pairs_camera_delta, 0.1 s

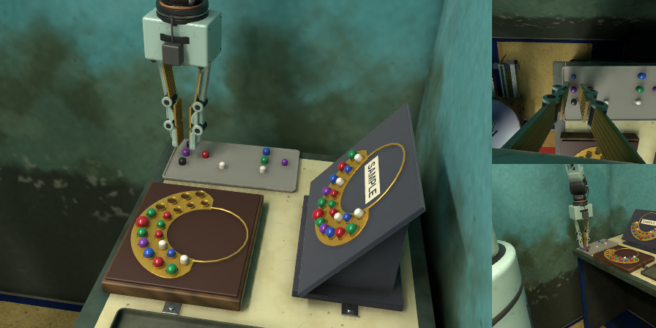R -116 -58 1146, -3 83 55, 96 17 -21, 22. Camera 639, 3 -83 -55

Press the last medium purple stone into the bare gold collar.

position x=+0 y=+10 z=+5 rotation rx=+0.2 ry=+0.1 rz=+0.0
